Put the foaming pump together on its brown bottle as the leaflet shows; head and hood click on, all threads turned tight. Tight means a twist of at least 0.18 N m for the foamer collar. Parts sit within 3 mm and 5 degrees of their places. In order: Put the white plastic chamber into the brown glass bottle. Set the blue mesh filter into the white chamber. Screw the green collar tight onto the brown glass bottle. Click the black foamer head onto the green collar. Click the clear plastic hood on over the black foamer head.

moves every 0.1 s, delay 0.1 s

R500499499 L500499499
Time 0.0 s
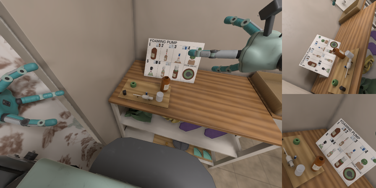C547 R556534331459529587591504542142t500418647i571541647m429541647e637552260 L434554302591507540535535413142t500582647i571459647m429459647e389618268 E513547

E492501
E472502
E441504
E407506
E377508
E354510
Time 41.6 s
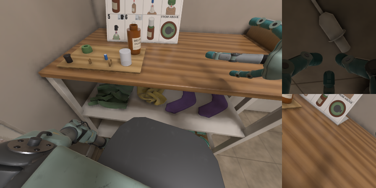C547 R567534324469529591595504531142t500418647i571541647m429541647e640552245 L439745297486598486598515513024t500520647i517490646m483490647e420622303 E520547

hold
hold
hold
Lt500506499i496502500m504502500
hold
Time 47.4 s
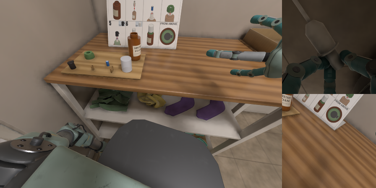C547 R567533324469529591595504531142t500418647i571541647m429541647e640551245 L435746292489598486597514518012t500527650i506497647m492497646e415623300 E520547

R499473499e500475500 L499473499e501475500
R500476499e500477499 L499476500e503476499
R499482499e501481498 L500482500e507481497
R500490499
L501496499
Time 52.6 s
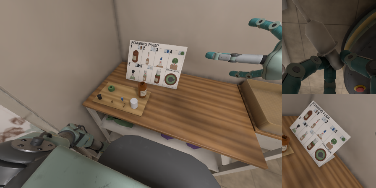C547 R567534324469529591595504531142t500418647i571541647m429541647e640552245 L435747292489598486597514518012t500527650i506497647m492497646e417624299 E520547

B523456568
B519462558
B514470546
B510479532
B505490516
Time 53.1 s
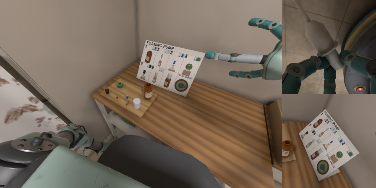C547 R567534324469529591595505531142t500418647i571541647m429541647e638552244 L434747291489598486597514518012t500527650i506497647m492497646e415624298 E520547

L499500500500500500500
hold
hold
hold
hold
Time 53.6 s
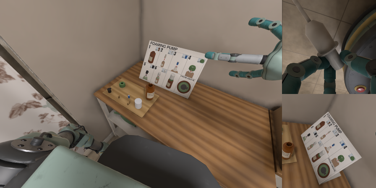C547 R567534324469529591595504531142t500418647i571541647m429541647e640552244 L435748292489598486597514518012t500527650i506497647m492497646e418624298 E520547

hold
hold
hold
L499491499499500499500
L498480498497499497500
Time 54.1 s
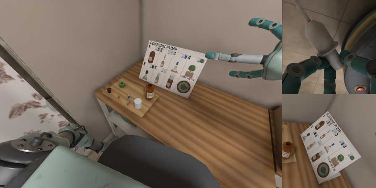C547 R567534324469529591595504531142t500418647i571541647m429541647e640552244 L435748292488598486597514518012t500527650i506497647m492497646e417624298 E520547

R500499499 L497463498494498494500
L496448496492497492500
L495437496490496490500
L494432494489496490500
L494430495488496489500
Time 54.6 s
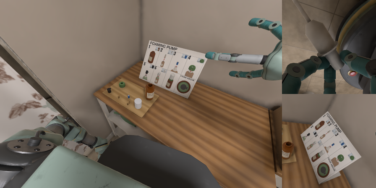C547 R567534324469529591595504531142t500418647i571541647m429541647e640552244 L434729290499597476598506520012t500527650i506497647m492497646e400607305 E520547

L495430494488496489500
L495430495488495489500
L496430495488495489500
L497430496489495489500
L498430498489495489500
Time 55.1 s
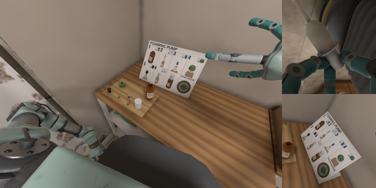C547 R567534324469529591595504531142t500418647i571541647m429541647e640552244 L432701288514591462596496526012t500527650i506497647m492497646e386589306 E520547

L498430499490494490500
L499430501490493490500
L501430503491492491500
L503430505492491491500
L504430507493491492500
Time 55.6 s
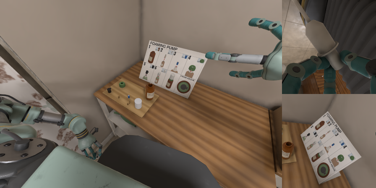C547 R567534324469529591595504531142t500418647i571541647m429541647e640552244 L432671288531582452592486537012t500527650i506497647m492497646e373569298 E520547

L505431509494490493500
L508432513495488494500
L510433516496487495500
L513434520498485496500e490479475
L515436524500484497500e492485477
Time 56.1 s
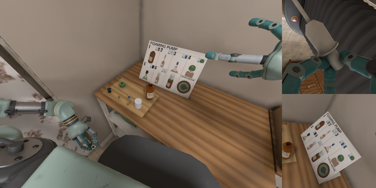C547 R567534324469529591595504531142t500418647i571541647m429541647e640552244 L435641293547574452583481552012t500527650i506497647m492497646e366554286 E520547

L519440528501482499500
L522443532502481501500
L525447534502481501500
L528450536502481500500
L531453537501482498500
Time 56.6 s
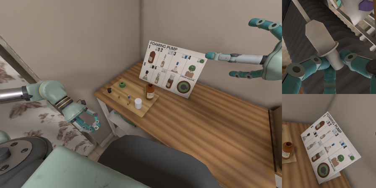C547 R567534324469529591595504531142t500418647i571541647m429541647e640552244 L445613308559575469565479573012t500527650i506497647m492497646e363548279 E520547

L533456538499483496500
L535460538498485494500
L537463538497486492500
L539466537496487490500
L541469537494488488500
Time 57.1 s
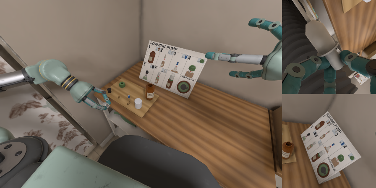C547 R567534324469529591595504531142t500418647i571541647m429541647e640552244 L459597324568571482546477586012t500527650i506497647m492497646e366551287 E520547

L542472537493489487500
L543475537493490485500
L544477536493491484500
L545480535492492482500
L546481535491492481500e527515535
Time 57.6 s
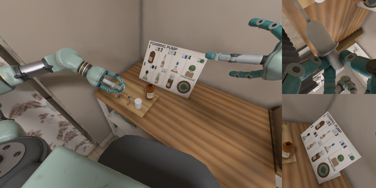C547 R567534324469529591595504531142t500418647i571541647m429541647e640552244 L478585341583554488527480594012t500527650i506497647m492497646e374555303 E520547

L546483535491492481500e529516534
L546483535491492481500e531517533
L546483535491493481500
L545483534492493481500
L542484532492493482500
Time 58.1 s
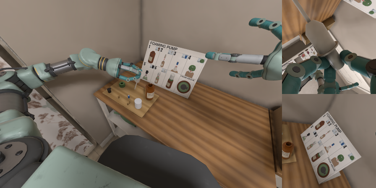C547 R567534324469529591595504531142t500418647i571541647m429541647e640552244 L498576357596527492511488599012t500527650i506497647m492497646e387562318 E520547

L533487525494494486500
L523491517495496490500
L512494509
hold
L501497500500499499500
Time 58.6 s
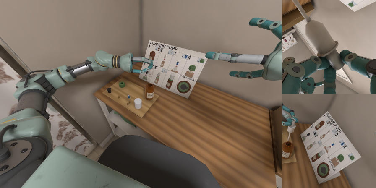C547 R567534324469529591595504531142t500418647i571541647m429541647e640552244 L512571368600507498503496600012t500527650i506497647m492497646e398571325 E520547

hold
hold
L500506499
L501515499500500499500
L501528499
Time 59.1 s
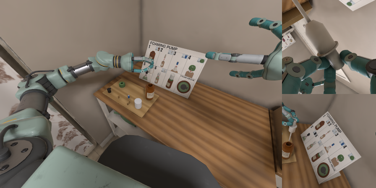C547 R567534324469529591595504531142t500418647i571541647m429541647e640552244 L512571368600506498502496600012t500527650i506497646m492497646e398571326 E520547

L501536499500500498500
L500541499
L500542499
L500536499
L500528498
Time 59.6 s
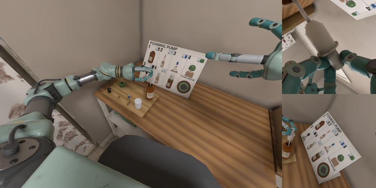C547 R567534324469529591595504531142t500418647i571541647m429541647e640552244 L513587368600505498502496600012t500527650i506497646m492497646e400581323 E520547

L500522498
L500520499
L500520499
L500519499
L500516499
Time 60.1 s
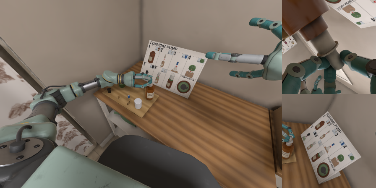C547 R567534324469529591595504531142t500418647i571541647m429541647e640552244 L513598368600505498502496600012t500527650i506497646m492497646e402588322 E520547

L500511499
L500505499
hold
hold
hold
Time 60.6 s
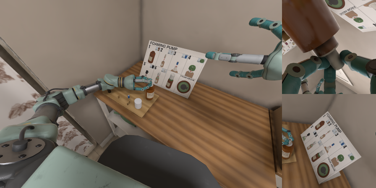C547 R567534324469529591595504531142t500418647i571541647m429541647e640552244 L513603368600505498502496600012t500527650i506497646m492497646e403591321 E520547

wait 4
Lt500505499i504498500m496498500
Lt500504498
Lt500504498
Lt500505499i504498500m496498500
Lt500507499i504497500m496497500
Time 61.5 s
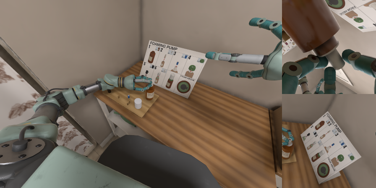C547 R567534324469529591595504531142t500418647i571541647m429541647e640552244 L513603368600505498502496600020t500531648i510495646m489495646e403591321 E520547

Lt500506499m498497500
Lt500503499m499498501
Lt500500499
Lt500499499
hold
Lt500499500
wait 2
L500496497
L500493496
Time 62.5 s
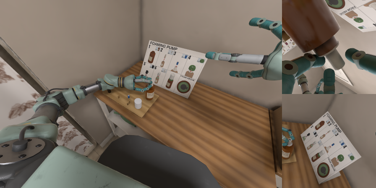C547 R567534324469529591595504531142t500418647i571541647m429541647e640552244 L513603368600505498502496600028t500536647i513492646m486493646e403591321 E520547

L500486496
L498480498500500502500
L493473499501501507500
L485470500502502515500
L475477501503502524500
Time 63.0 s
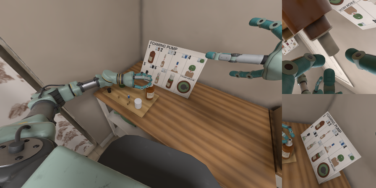C547 R567534324469529591595504531142t500418647i571541647m429541647e640552244 L512596367600509498503496600028t500536647i513492646m486493646e401586322 E520547

L467487502504503532500
L462496502504503537500
L461499503504504539500
L462501503504503539500
L463503504504503539500
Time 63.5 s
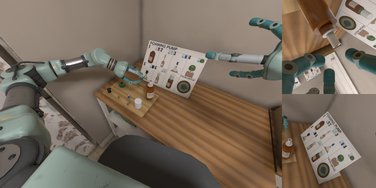C547 R567534324469529591595504531142t500418647i571541647m429541647e640552244 L497594368583555495510494599028t500536647i513492646m486493646e395560325 E520547

L467509503505504539500
L471517502504504540500
L478531501504504539500e533472520
L484542500504504538500
L491549500504504535500
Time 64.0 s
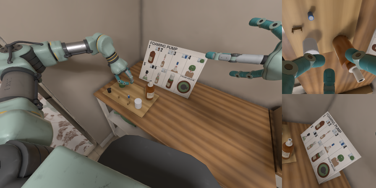C547 R567534324469529591595504531142t500418647i571541647m429541647e640552244 L482603370539592497518496598028t500536647i513492646m486493646e401545329 E520547

L495549499504503531500
L497539499503502523500
L498527499502502515500
L499512499501501508500
hold
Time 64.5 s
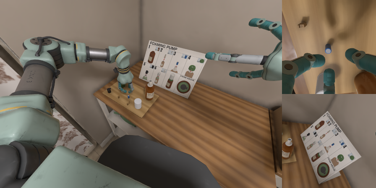C547 R567534323469529591595504531142t500418647i571541647m429541647e639552244 L478621370502600500523500597028t500536647i513492646m486493646e417542337 E520547

hold
L500499499
hold
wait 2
L500505499t500493500i511493500m489493500
L501512499
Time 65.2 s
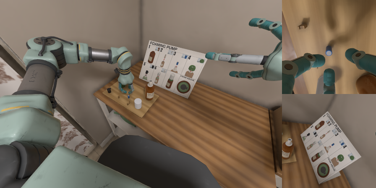C547 R567534324469529591595504531142t500418647i571541647m429541647e640552244 L478622370500600500523500597028t500536647i513492646m486493646e419542338 E520547

L501521499
L500525499
L500522499
L499516499
L500508499
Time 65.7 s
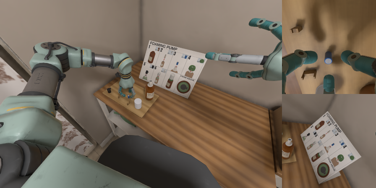C547 R567534324469529591595504531142t500418647i571541647m429541647e640552244 L479630370500600500523500597040t500529647i524486646m476486646e420547339 E520547

hold
hold
hold
Lt500495500i497502500m503502500
Li496503500m504502500
Lt500495500m504502500
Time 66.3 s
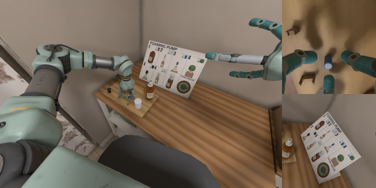C547 R567534323469529591595504531142t500418647i571541647m429541647e640552244 L479633370500600500523500597040t500528647i524486646m476486646e420549339 E520547

Lt500495500i496503500m504502500
Lt500495500i496502500m504502500
Lt500495500i496502500m504503500
Lt500495500i496502500m504503500
Lt500495500i496502500m504503500
